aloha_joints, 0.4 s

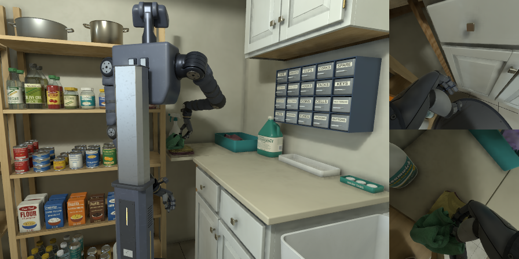R joints 60 13 -79 72 64 -84 109, 513 16 1020, -40 50 -77, 48 -60 -64, 0, tips 15 42 122, 21 57 125, 4 56 124, -13 52 122, -27 55 110. L joints -2 2 -85 41 -72 -30 143, 139 -69 675, -13 -35 -93, -98 18 7, 25, tips 15 -27 124, 21 -67 125, 4 -67 125, -12 -67 122, -28 -69 109. Torso joints 940. Base. Camera -946 -546 1286, 95 30 -13, 30 -95 1
[-0.043, 0.026, -1.475, 0.720, -1.253, -0.524, 2.498, 0.26, 0.015, -0.027, 0.124, 0.021, -0.067, 0.125, 0.004, -0.067, 0.125, -0.012, -0.067, 0.122, -0.028, -0.069, 0.109, 1.040, 0.224, -1.383, 1.262, 1.110, -1.457, 1.903, 0.00, 0.015, 0.042, 0.122, 0.021, 0.057, 0.125, 0.004, 0.056, 0.124, -0.013, 0.052, 0.122, -0.027, 0.055, 0.110, 0.940, 0.000, 0.000, 0.000]

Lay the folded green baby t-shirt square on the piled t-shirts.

[-0.043, 0.027, -1.475, 0.720, -1.253, -0.524, 2.498, 0.26, 0.015, -0.027, 0.124, 0.021, -0.066, 0.126, 0.004, -0.067, 0.125, -0.012, -0.067, 0.122, -0.028, -0.069, 0.110, 1.016, 0.233, -1.379, 1.192, 1.102, -1.404, 1.840, 0.00, 0.017, 0.050, 0.119, 0.021, 0.051, 0.123, 0.004, 0.055, 0.124, -0.013, 0.052, 0.122, -0.027, 0.055, 0.110, 0.940, 0.000, 0.000, 0.000]
